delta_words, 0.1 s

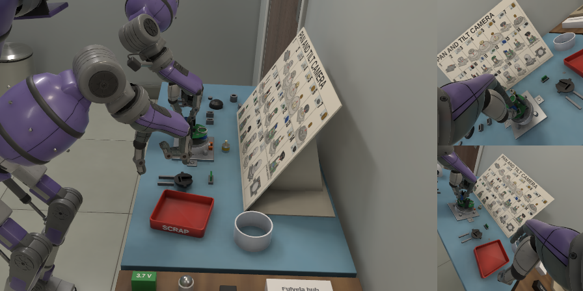R -71 480 663, 0 100 0, 91 1 42, 46, tips 15 5 124, 15 88 125, 7 44 74, -10 40 66. L -50 544 939, 0 100 0, -100 0 5, 0, tips 15 -38 124, 16 -57 126, 6 -44 66, -10 -42 58. Base. Camera 633, 3 55 83, 100 -6 0

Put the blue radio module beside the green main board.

R right 0t500500500i500500500m500500499r500500500 L right 1 down 6 tipaway 0t501493498i501506497m500500500r500500500 B500500500
